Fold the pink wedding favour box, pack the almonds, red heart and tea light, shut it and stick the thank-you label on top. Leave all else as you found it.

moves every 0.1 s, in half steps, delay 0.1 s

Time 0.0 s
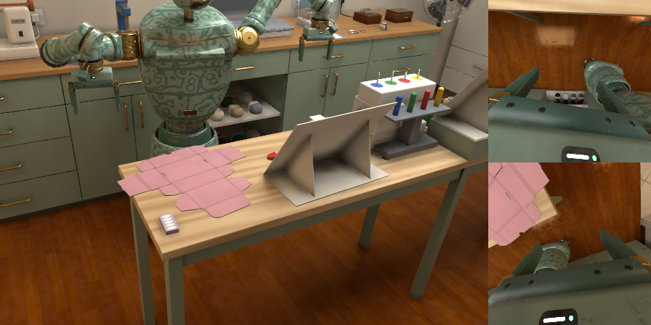C531 R397642550501600500404501472110e350615599 L578635674499600501404499472110e545568738

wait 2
L499502498498500501500
L500506493495502504500e516514506
L499512486494504505500e527526507
R500498503 L500518480491504509500e537536508
L497520472488504511500e545544507
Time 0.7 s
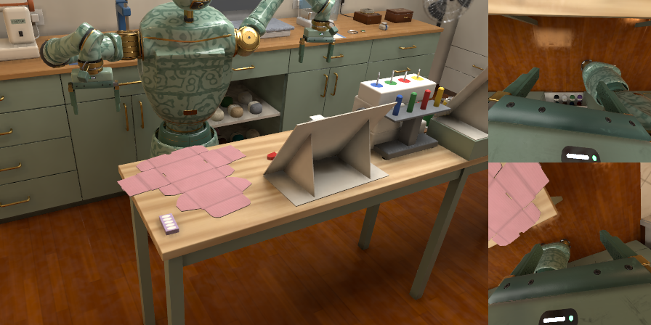C531 R397642550501600500404501472110e350615599 L578637671495600496404495474110e550573739

L494522465487506512500e555554507
L491526457485508513500e561564503
L488528449483508514500e564574496
L483528438482508516500e567584486
R500498500 L477528430480506517500e568592475
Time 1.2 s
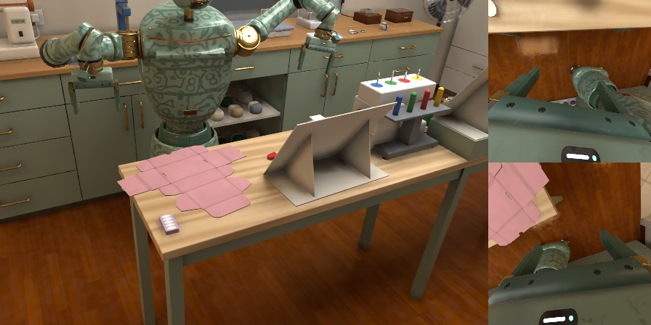C531 R397642550501600500404501472110e350615599 L575644658482597483404479482110e566590738

L472528424482504520500e568598461
L468528417485500521500e563598447
L458528412490496520500e557596432
L449524406494494522500e550592415
L440520403498492521500
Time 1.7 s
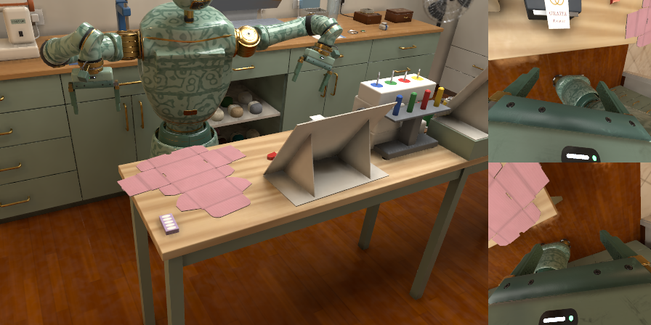C531 R397642550501600500404501472110e350615599 L565652636465590472410460485110e582616722

L429514398500492517500e532576391
L419506401502492513500e518560381
L408496403503494510500e506544375
L405490409504494509500e496532377
L400482416e485518380
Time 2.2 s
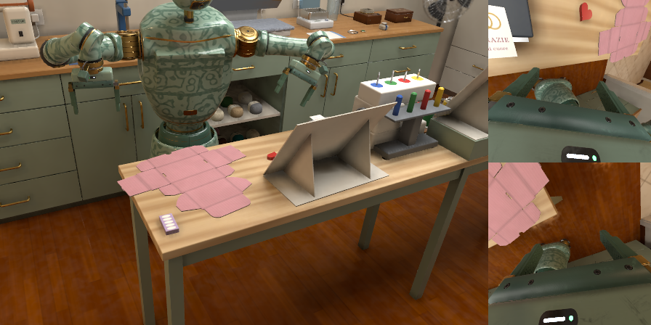C531 R397642550501600500404500472110e350615599 L543653610456586473416450478110e586631691

L399478428501496502500
L401476438502496499500
L405474447500496497500
L411474458499498496500
L421476468499498496500
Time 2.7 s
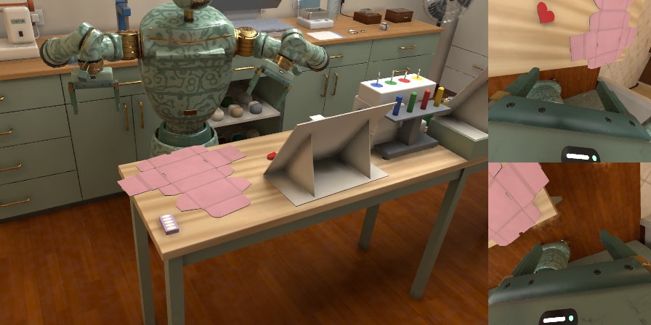C531 R397642550501600500404500472110e351615599 L518647593458587473416452475110e578630663

L434480476499498496500
L446482483498498497500
L459486488498498497500
L474490494
L489496498
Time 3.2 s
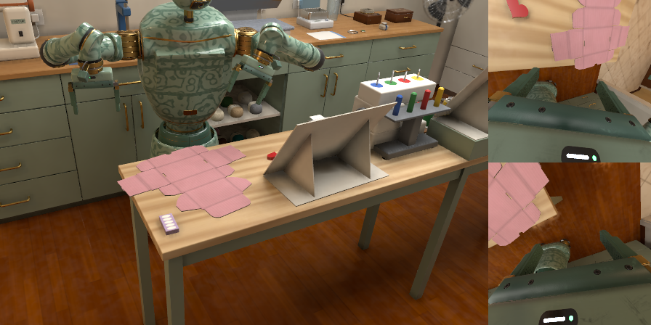C531 R397642550501600500404501472110e351615599 L504643589462588472415455473110e572625652

hold
hold
hold
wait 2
L500496503
hold
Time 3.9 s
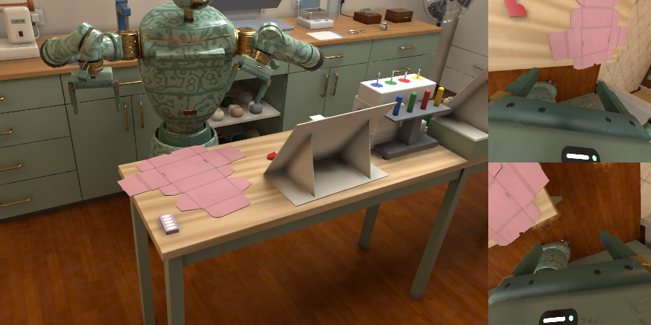C531 R397642550501600500404501472110e350615599 L504643589462588472415455474110e571625652

hold
hold
hold
R501498502500494500500
R502498503498486501500
R504498502497476500500
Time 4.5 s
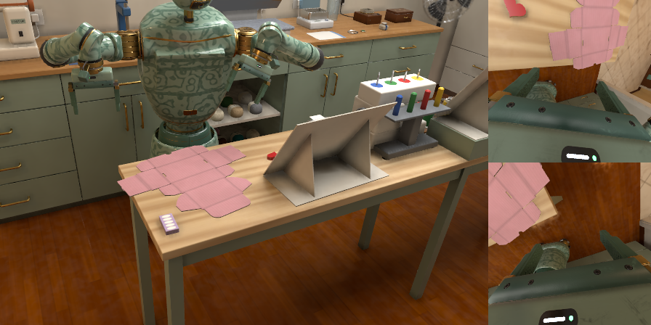C531 R397642550500600499406500467110e351615599 L504643589462588472415455474110e571625652

R505498504497468500500
R507496503496458501500
R510496503496448501500
R514496505494438502500
R514496505494430502500
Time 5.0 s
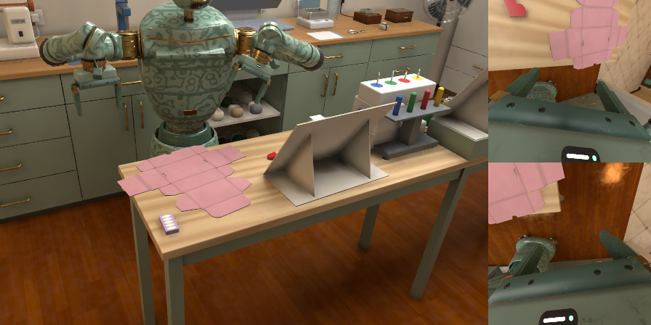C531 R399642550501600496427497431110e350613599 L504643589462588472415455474110e571625652

R516496506494422502500
R517496507492416503500
R520496508491408504500
R521496509492402506500
R523498511490398507500
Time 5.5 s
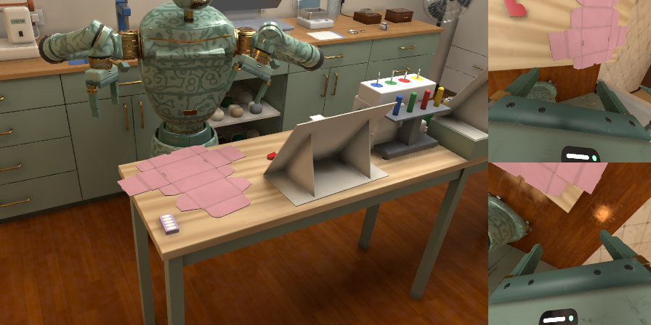C531 R404641552503599490499490401110e349611600 L504643589462588472415455474110e571625652

R525498511489396508500
R528498515489392508500
R527498517489390508500
R527498517487390509500
R528500519485388511500
